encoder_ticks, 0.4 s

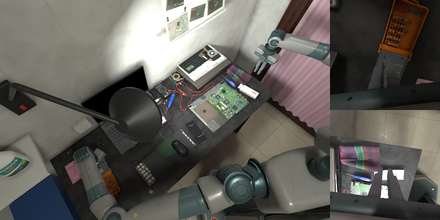R joints 92 33 -93 81 92 -88 -71, 699 -218 148, 0 0 -100, -88 -48 0, 13. L joints 119 102 -128 77 86 -80 -154, 320 821 33, 0 -1 -100, -74 67 0, 8. Torso joints 641. Base. Camera 24 460 1131, 47 -4 -88, -19 -98 -5
3095,2428,989,2973,3094,1047,1240,13,3406,3209,590,2926,3032,1141,290,8,641,0,0,2048

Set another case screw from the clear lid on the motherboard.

3096,2428,989,2973,3095,1046,1240,13,3345,3198,606,2926,3054,1185,294,9,640,0,0,2048
